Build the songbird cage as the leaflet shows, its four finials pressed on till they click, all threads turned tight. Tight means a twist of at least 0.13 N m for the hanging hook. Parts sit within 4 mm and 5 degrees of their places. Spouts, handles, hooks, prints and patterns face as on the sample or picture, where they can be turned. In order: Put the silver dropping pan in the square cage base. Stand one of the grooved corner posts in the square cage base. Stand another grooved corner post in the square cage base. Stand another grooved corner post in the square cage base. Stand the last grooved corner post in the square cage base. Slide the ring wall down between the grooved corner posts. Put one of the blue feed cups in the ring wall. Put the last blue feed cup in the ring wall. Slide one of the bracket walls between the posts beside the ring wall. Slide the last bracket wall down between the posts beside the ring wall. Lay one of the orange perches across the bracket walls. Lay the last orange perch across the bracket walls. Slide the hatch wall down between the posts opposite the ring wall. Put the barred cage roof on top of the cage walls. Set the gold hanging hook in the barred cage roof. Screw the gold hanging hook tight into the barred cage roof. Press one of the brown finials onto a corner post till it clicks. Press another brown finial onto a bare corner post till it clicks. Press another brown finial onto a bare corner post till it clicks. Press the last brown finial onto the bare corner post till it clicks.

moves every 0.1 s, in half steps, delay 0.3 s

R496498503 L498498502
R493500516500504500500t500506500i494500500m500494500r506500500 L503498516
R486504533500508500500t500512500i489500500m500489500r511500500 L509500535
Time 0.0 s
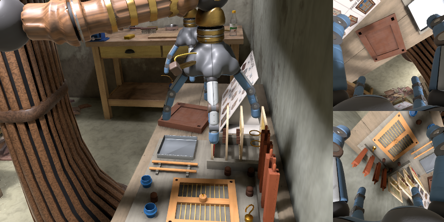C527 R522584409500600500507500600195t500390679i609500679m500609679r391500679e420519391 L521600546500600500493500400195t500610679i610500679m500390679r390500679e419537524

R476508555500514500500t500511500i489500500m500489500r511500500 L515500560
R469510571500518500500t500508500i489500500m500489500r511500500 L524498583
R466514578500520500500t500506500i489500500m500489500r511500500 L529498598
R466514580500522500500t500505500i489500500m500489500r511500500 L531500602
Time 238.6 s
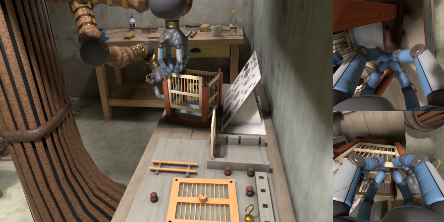C527 R504602558498600499459500591031t500475679i525500679m500526678r474500679e499519456 L499649588544586474412536470006t500515673i510502671m500490671r489501671e428567513

R530500498497464505500 L493488505
R530502498499464504500e505488513
R530502498499466504500
R530500496499466504500
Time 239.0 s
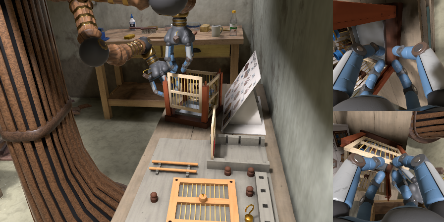C527 R511601557494600496433499574031t500475679i525500679m500526678r474500679e499517458 L497645589544586474412536470031t500525679i525500679m500475678r475500678e428566512

R528500497499466504500
R530500498499466504500
R530502498499466504500
R530502498499464504500
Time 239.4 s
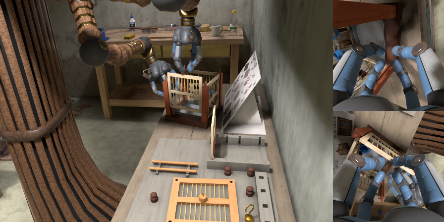C527 R517601556491599494418496557031t500475679i525500679m500526678r474500679e500516460 L497645589544586474412536470031t500526679i525500679m500475679r475500678e428567512

R528500499497464505500e505488526
R528500499496466503500
R530500498498466502500
R530500498499466504500
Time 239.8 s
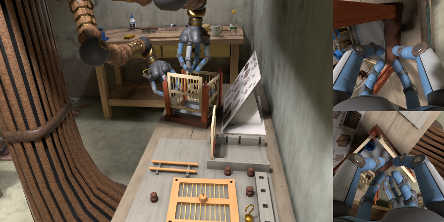C527 R525602555489599489405493530031t500475679i525500679m500526678r474500679e501514465 L497645589544586474412536470031t500526679i525500679m500475679r475500678e428567512

R530500498499466504500
R530502496499466504500
R530502498499464504500e500494524
R530500498498466502500
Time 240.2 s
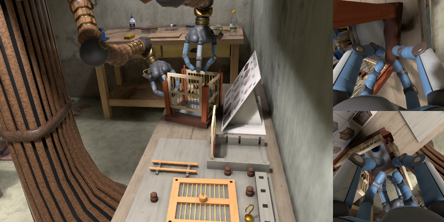C527 R531602555489598486401490508031t500475679i525500679m500526678r474500679e501514469 L497645589544586474412536470031t500526679i525500679m500475679r475500678e428567512

R528498499498468502500
R522500498498470502500
R518500497498478502500
R510500498500486502500
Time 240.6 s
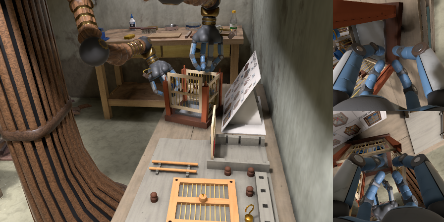C527 R539602554489598482403486479031t500475679i525500679m500526678r474500679e502513475 L497645589544586474412536470031t500526679i525500679m500475679r475500678e428566512

R502500500500494500500
R498498500
hold
R498498500
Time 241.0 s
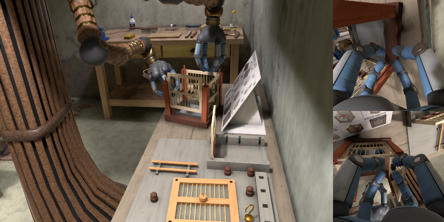C527 R541603554490598481406484471031t500475679i525500679m500526678r474500679e502513476 L497645589544586474412536470031t500526679i525500679m500475679r475500678e428566512

hold
hold
R496498499
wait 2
R498512498 L496478501500500502500
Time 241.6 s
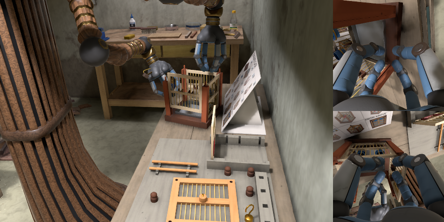C527 R541602554490598480406485471031t500475679i525500679m500526678r474500679e502513476 L497645589544586474412536470031t500526679i525500679m500475679r475500678e428566512

R500524498 L496454501501500504500
R500530498e500514512 L496436499503500504500
R498530498 L496428499503500506500
R498530498500500500500 L494424499503500506500e512480490
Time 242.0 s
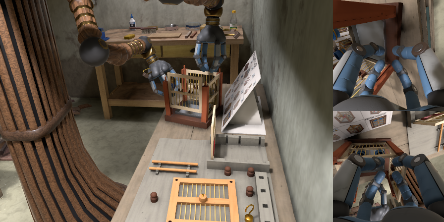C527 R541605553490598480406485471031t500475679i525500679m500526678r474500679e502514477 L497640589543586474411535470031t500526679i525500679m500474679r475500678e428565512

R498528498 L496422499503500506500
R498530498 L497424496503500506500
R498530498 L497424494503500507500
R498530500 L499424486503500507500
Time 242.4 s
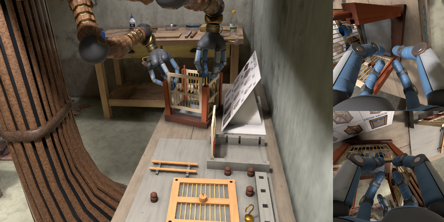C527 R541611553490597480406484471031t500475679i525500679m500526678r474500679e501517478 L496626589540589476410533471031t500526679i525500679m500474679r475500678e429561509

R498530500 L504428477504500509500e520450476
R498528500 L507434464506500511500e517422462
R498524500 L512442453506500511500e505406452
R496514499 L511458439508500513500e483404450
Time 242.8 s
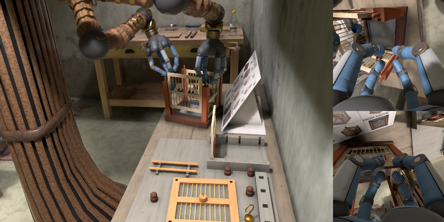C527 R541618553489597480406484471031t500475679i525500679m500526678r474500679e500522479 L496610587535591479409529471031t500526679i525500679m500474679r475500678e431555505

L511474431508500513500e459426457
R496498501 L508488425508500513500
L507496428507500513500
L505500442506500509500
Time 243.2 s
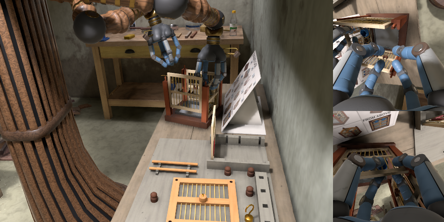C527 R541623553490597480406484471031t500475679i525500679m500526678r474500679e500523480 L498599576526595484406522473031t500525679i525500679m500474679r475500678e427536495

L505500460503500506500e471510497
L500500480e484520503
L499500496500500500500e498508502
L498500500e506500501
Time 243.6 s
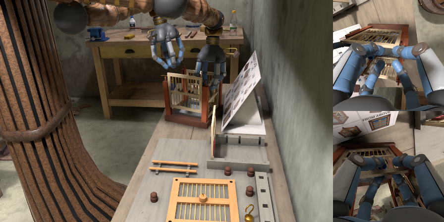C527 R541623553490597480406484471031t500475679i525500679m500526678r474500679e500523480 L500598562519598489405515473031t500526679i525500679m500474679r475500678e416533492

hold
R498498500 L496502501
L496516503
L496534503
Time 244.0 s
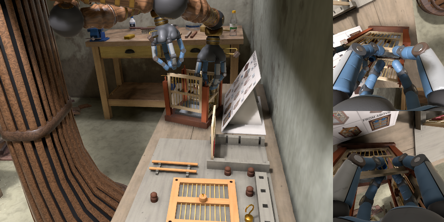C527 R541623553490597480406484471031t500475679i525500679m500526678r474500679e500524480 L500599560518598490405515473031t500526679i525500679m500474679r475500678e415534492

L496544503
L496546503
L496540503
L498532500
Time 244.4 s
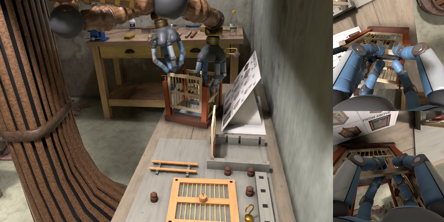C527 R541623553490598480406484471031t500475679i525500679m500526678r474500679e500523480 L500605560518598490405515473031t500526679i525500679m500474679r475500678e414538493

L498518502
hold
hold
hold
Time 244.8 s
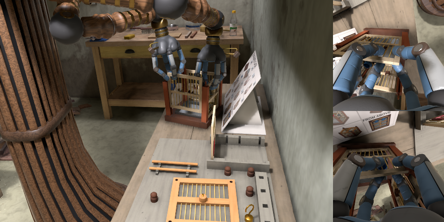C527 R541623553490597480406484471031t500475679i525500679m500526678r474500679e500523480 L500612561518598490405515473031t500526679i525500679m500474679r475500678e413541494

Rt500505500i495500500m500496500r505500500 Lt500495500i496500500m500504500r504500500
hold
Rt500505500i495500500m500496500r505500500 Lt500495500i495500500m500505500r504500500
Rt500505500i495500500m500495500r505500500 Lt500495500i495500500m500505500r505500500
Rt500505500i495500500r505500500 Lt500495500i495500500m500505500
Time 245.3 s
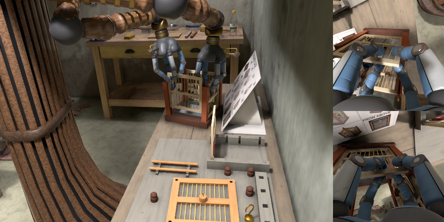C527 R541623553490597480406484471024t500479679i522500679m500523679r478500679e500523480 L500612561518598490405515473024t500521679i522500679m500477679r478500679e413541494

Rt500505500i495500500m500495500r505500500 Lt500495500i495500500m500505500r505500500
Rt500505500i494500500m500495500r506500500 Lt500495500i495500500m500505500r505500500
Rt500505500i494500500m500495500r506500500 Lt500494500i495500500m500505500r500500499
Ri499500499m500500499r506500499 Lt500494500i494500500m500506500r499500500
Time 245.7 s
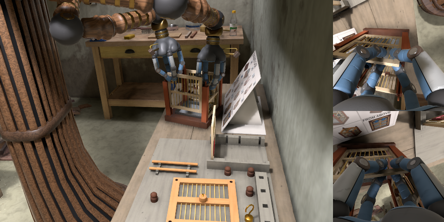C527 R541623553490597480406484471015t500484679i517500679m500519679r483500679e500523480 L500612561518598490405515473014t500516679i517500679m500482679r481500679e413541494

Rt500500499m501501499r506500499 Lt500493499i494500499m500501499
Lt500494499i493500499r499501500
Rt500513492i480500489m501481490r517499489 Lt500493496i490500495m501510495r508501496
Rt500525484i464501476m501465477r532499476 Lt500481487i474501482m501528483r525501484
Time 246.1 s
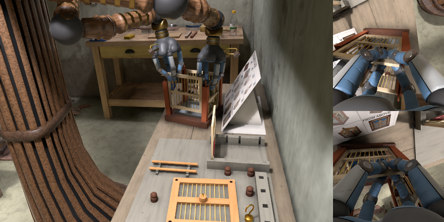C527 R541623553490597480406484471010t500487680i515500679m499518679r488501680e500524480 L500612561518598490405515473005t500511680i513500680m499486680r482499679e413541494

Rt500532477i456501464m501457465r541499463 Lt500471478i460501466m501542469r539501471
Rt500525482i464501471m502466473r535499470 Lt500468475i457501461m502543464r539501468
Rt500527480i461501467m504464470r538500466 Li461500465m503540466r534502472
Rt500526480 Lt500470476
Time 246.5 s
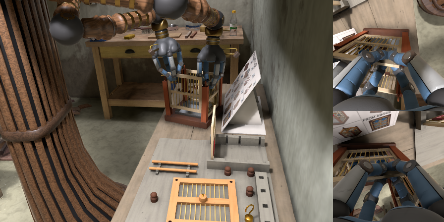C527 R541623553489597480406484471000t500493676i508499676m496509675r493500676e500524480 L500613561518598489405514473000t500507678i507500677m497491677r490498675e413541494

Lm504539467
Ri461502466
hold
hold
